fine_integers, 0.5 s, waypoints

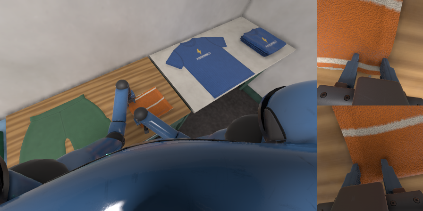R 357 49 184, 17 6 -98, 34 -94 0, 44. L 521 119 181, 0 0 -100, -34 94 0, 45. Base. Camera 90 -12 959, 42 -9 -90, -20 -98 0
35684,4923,18353,-30536,-5408,-2738,4448,52056,11917,18117,5379,-30946,-47,4515,0,0,0

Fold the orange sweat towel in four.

35772,4903,17923,-30526,-5415,-2763,4747,52068,11903,17688,5393,-30944,-60,4498,8,3,1
